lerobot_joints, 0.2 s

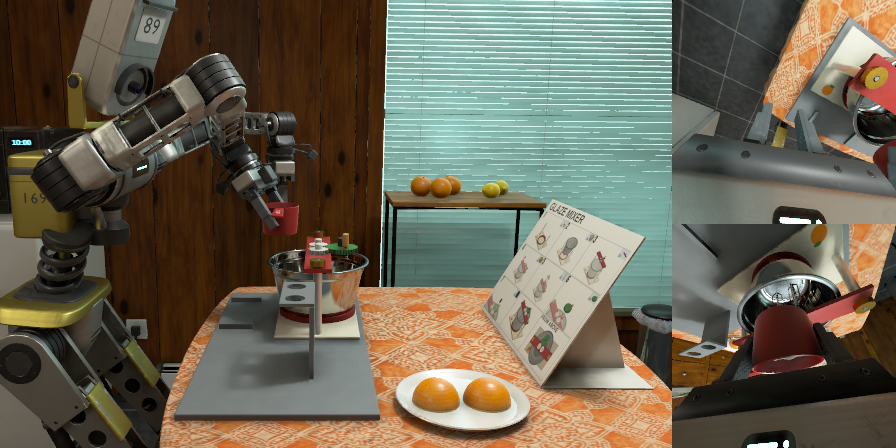R joints 124 -3 -106 106 -91 84 124, 392 44 983, 55 -17 -82, 30 95 0, 78. L joints 121 62 -110 116 -74 91 -114, 383 262 974, 0 0 -100, 25 -97 0, 32. Torso joints 345. Base. Camera 473 -1291 1227, 3 98 -19, 100 -3 1
{"right_j1.pos": 124.3, "right_j2.pos": -3.1, "right_j3.pos": -106.0, "right_j4.pos": 106.4, "right_j5.pos": -90.8, "right_j6.pos": 83.9, "right_j7.pos": 123.9, "right_grip.pos": 71, "left_j1.pos": 121.1, "left_j2.pos": 61.6, "left_j3.pos": -110.3, "left_j4.pos": 115.6, "left_j5.pos": -73.9, "left_j6.pos": 90.6, "left_j7.pos": -114.3, "left_grip.pos": 29, "t1.pos": 344.8, "forward.pos": 0.0, "left.pos": 0.0, "turn_left.pos": 0.0}

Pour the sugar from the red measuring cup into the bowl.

{"right_j1.pos": 123.5, "right_j2.pos": -6.5, "right_j3.pos": -105.8, "right_j4.pos": 108.1, "right_j5.pos": -90.9, "right_j6.pos": 84.1, "right_j7.pos": 129.1, "right_grip.pos": 62, "left_j1.pos": 121.1, "left_j2.pos": 61.6, "left_j3.pos": -110.3, "left_j4.pos": 115.6, "left_j5.pos": -73.8, "left_j6.pos": 90.7, "left_j7.pos": -114.3, "left_grip.pos": 29, "t1.pos": 344.8, "forward.pos": -0.1, "left.pos": 0.0, "turn_left.pos": 0.0}
